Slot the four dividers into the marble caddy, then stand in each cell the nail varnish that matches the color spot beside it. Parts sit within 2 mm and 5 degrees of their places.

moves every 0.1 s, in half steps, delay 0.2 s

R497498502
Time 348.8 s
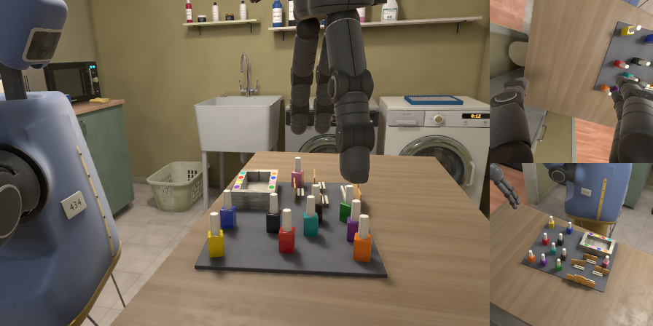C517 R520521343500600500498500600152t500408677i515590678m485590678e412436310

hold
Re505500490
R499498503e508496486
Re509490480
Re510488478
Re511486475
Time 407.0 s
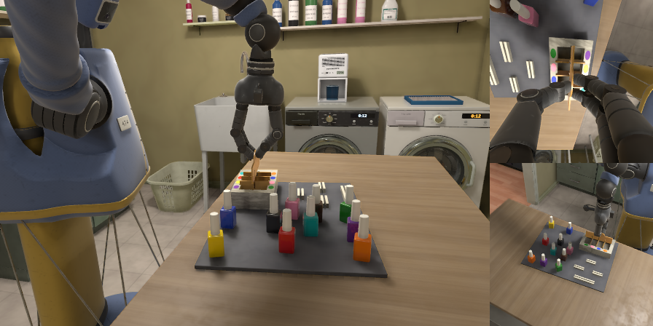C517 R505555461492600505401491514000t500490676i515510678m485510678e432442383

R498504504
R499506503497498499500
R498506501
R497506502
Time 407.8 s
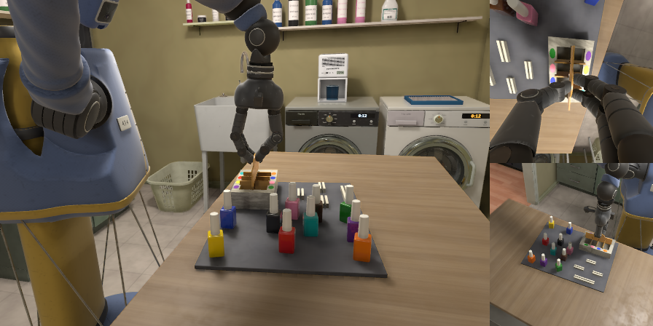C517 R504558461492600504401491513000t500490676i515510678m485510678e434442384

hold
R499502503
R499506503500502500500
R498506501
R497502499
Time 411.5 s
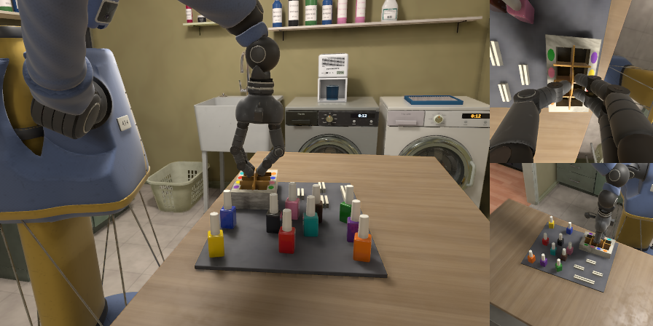C517 R505567461492600500401492514012t500484675i515518677m485518678e439443386

Rt500490502
R498496501
R497484502
R496470493499500503500t500498501
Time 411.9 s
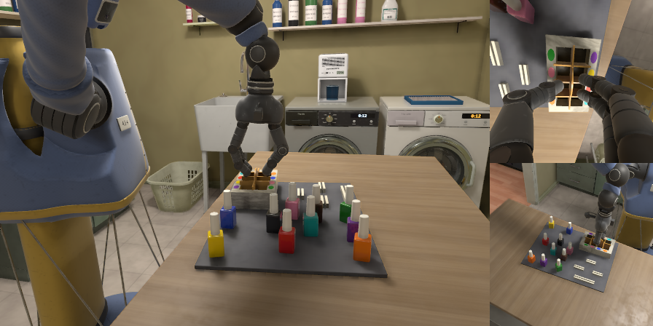C517 R505566461492600500401492514027t500472676i515522678m485522678e439443386

R491456477499498503500t500504500e469500484
R483452452t500506500
R472460423501498502500t500506500
R468470405501498502500
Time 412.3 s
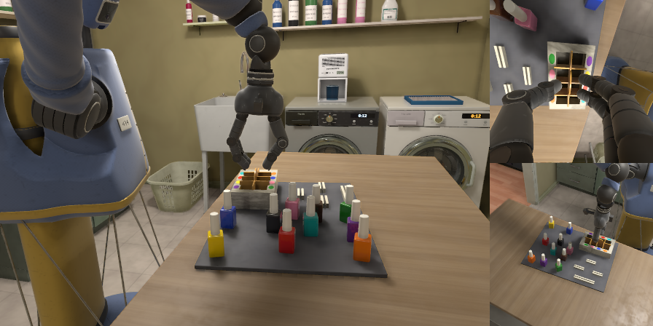C517 R503559456491600500401491513026t500473677i515522678m485522678e432443383

R468480398499498503500
R467484396499498503500e433542447
R467488399498496504500e438546448
R467494396498496504500e439540457
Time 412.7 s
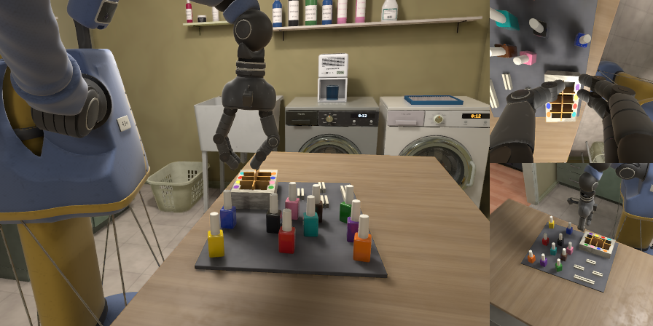C517 R496554435490599502401490511023t500477677i515522678m485522678e416450372

R466496394498498504500e434514477
R467498399498498504500e429476503
R469500402e430444528
R472504412497498502500e441430542
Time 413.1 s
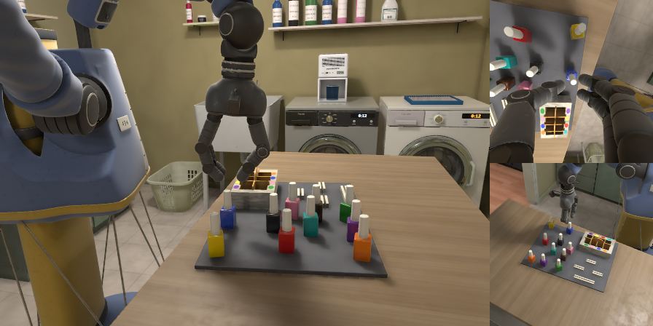C517 R490554413488599503401488509022t500477677i515522678m485522678e401453366

R475508428e460432545
R483512452498498501500e480446540
R490514476e493466527
R498510492e501486513
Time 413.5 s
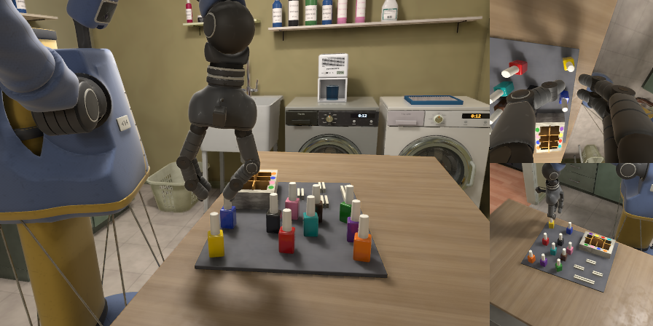C517 R485557398486599503401486508022t500477677i515522678m485522678e392440375

R497504499
hold
hold
hold
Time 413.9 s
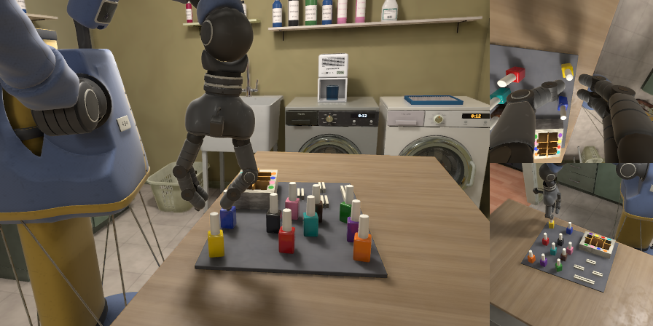C517 R484558396486599502401486508022t500477677i515522678m485522678e391438377

R501504502
R502512499497500499500
R500522500
R498528501
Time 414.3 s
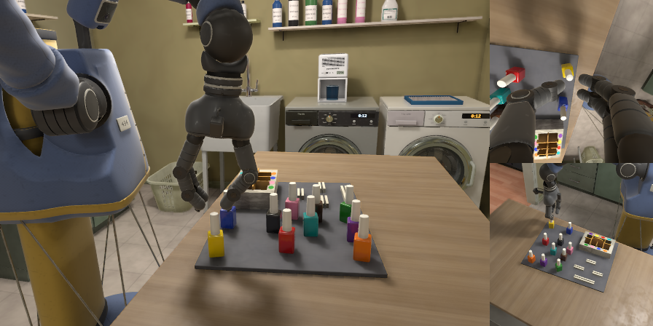C517 R485560396487599502401486508022t500477677i515522678m485522678e392438377

R499524503
R499516503
hold
hold
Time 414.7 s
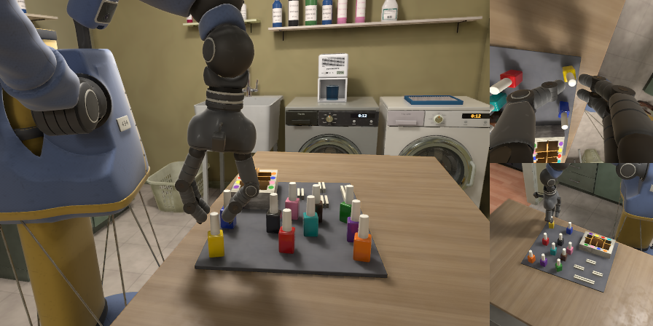C517 R485565396487599501401487508022t500477677i515522678m485522678e394441375

hold
Rt500506500i500495500m500495500
hold
R498498501t500506500
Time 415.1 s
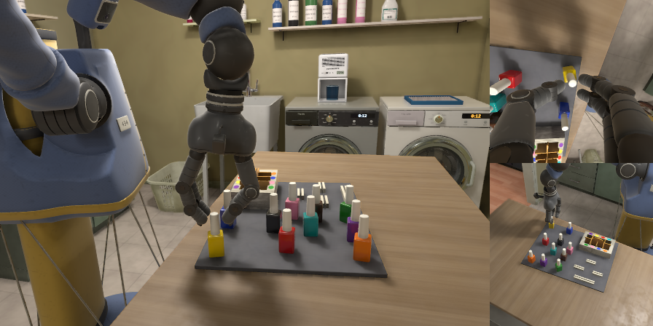C517 R485565396487599501401487508021t500478677i515521678m485521678e394441375

Rt500505500i500495500m500495500
Rt500502499i500499500m500499500
Rt500504498i500497499m500497499
Rt500506497i500496498m500497498
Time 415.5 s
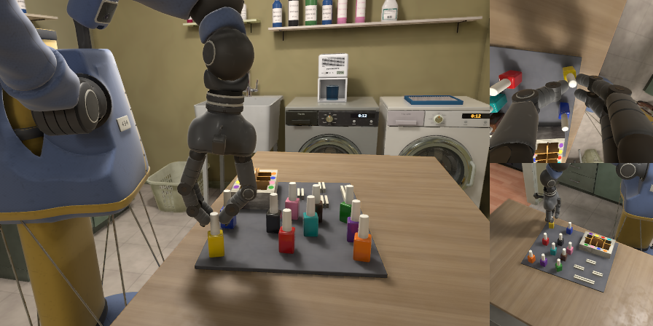C517 R485566396487599501401487508009t500484677i515517678m485516678e394441375

hold
hold
R497494502t500504499i500495499
R497486502m500499500
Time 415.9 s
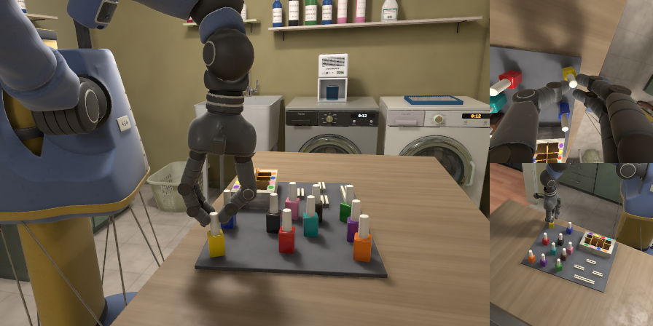C517 R485566396487599501401487508006t500486676i515516678m485513676e394441375

R498478504
R501460509500496500500
R502436520500490500500
R506420541500478500500
